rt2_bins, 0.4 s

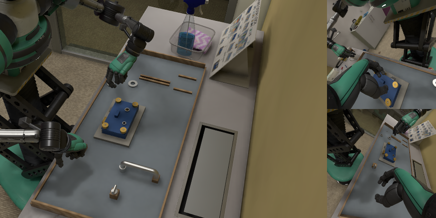R 364 -329 909, -13 -16 -98, 18 97 -18, 30, tips 14 24 124, 24 69 126, 6 69 125, -10 40 66, -22 39 60. L 389 65 917, 0 0 -100, 55 83 0, 30, tips 15 -24 124, 24 -69 125, 6 -69 125, -10 -40 66, -22 -39 60. Base. Camera 766 -883 1838, -13 68 -72, 96 27 8

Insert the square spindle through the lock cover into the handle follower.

0 112 162 111 149 124 155 176 128 128 128 128 128 128 128 128 128 128 128 128 128 128 128 128 128 128 128 128 128 174 128 128 128 128 128 128 128 128 128 128 128 128 128 128 128 128 128 128
